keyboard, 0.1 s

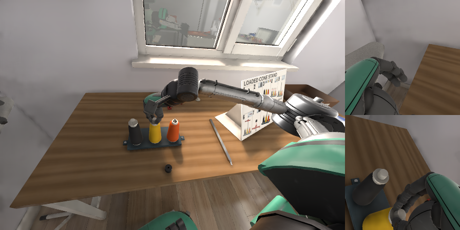R -44 326 311, -3 100 2, -75 -3 66, 10, tips 15 30 124, 23 54 124, 6 57 124, -10 42 57, -21 41 52. L -399 217 200, 29 88 38, 78 2 -63, 58, tips 15 -10 125, 24 -83 126, 6 -83 126, -10 -40 66, -22 -40 59. Base. Head -28 34. Camera 476, 6 69 72, 100 -9 0

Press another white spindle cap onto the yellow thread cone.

R> x10 thumb 0 1 -1
